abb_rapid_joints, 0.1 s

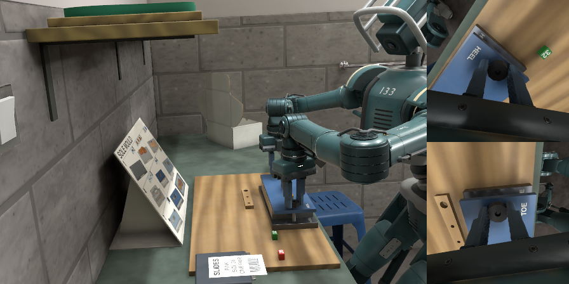R joints 69 43 -71 121 -101 102 157, 375 -147 89, 0 0 -100, -99 -13 0, 26. L joints 86 37 -89 118 -94 90 -162, 377 109 89, 0 0 -100, 88 47 0, 29. Torso joints 343. Base. Camera 600 1147 547, -1 -97 -26, -100 3 -5
T_ROB_R: MoveAbsJ [69.4,42.7,-70.8,120.7,-100.5,101.8,157.2], vmax, fine, tool0;
T_ROB_R: g_MoveTo 26.0;
T_ROB_L: MoveAbsJ [85.6,37.3,-89.3,117.9,-94.0,90.1,-161.7], vmax, fine, tool0;
T_ROB_L: g_MoveTo 28.7;
Set_torso [342.9];
Set_base [0.0,0.0,0.0];

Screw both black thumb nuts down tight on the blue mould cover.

T_ROB_R: MoveAbsJ [70.0,42.9,-71.6,120.8,-100.4,101.2,140.3], vmax, fine, tool0;
T_ROB_R: g_MoveTo 36.0;
T_ROB_L: MoveAbsJ [85.0,37.3,-88.7,117.9,-94.3,90.4,-144.2], vmax, fine, tool0;
T_ROB_L: g_MoveTo 36.0;
Set_base [0.1,0.0,0.0];
